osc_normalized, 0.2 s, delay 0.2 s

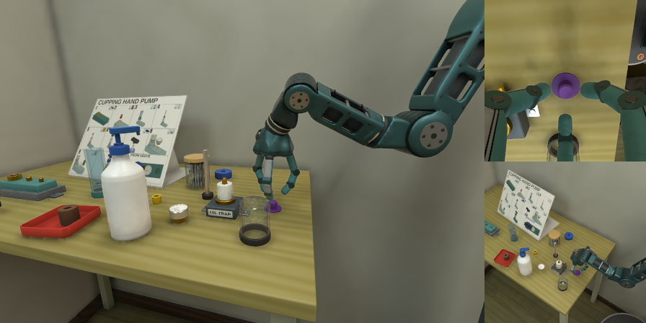R 493 111 52, 0 0 -100, -88 47 0, 42, tips 0 -29 153, 26 15 152, -26 15 152. Base. Camera 354 629 261, 38 -89 -24, -92 -39 -2

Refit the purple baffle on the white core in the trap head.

[0.003, 0.004, -0.048, 0.000, 0.000, 0.000, 0.46, 0.000, -0.018, 0.009, 0.016, 0.014, 0.008, -0.016, 0.005, 0.006, 0.000, 0.000, 0.000]
